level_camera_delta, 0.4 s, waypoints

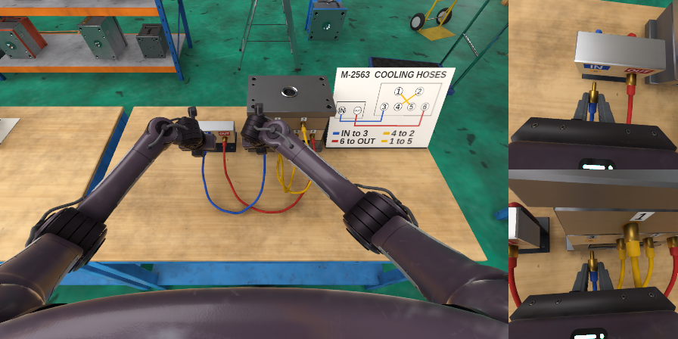R 35 640 526, 15 88 45, 99 -17 0, 17. L -180 654 525, 0 89 45, 100 0 0, 17. Base. Head 0 56. Camera 1569, 0 83 55, 100 0 0

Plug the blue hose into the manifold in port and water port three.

R500499503500500500483 L500499504500500500483
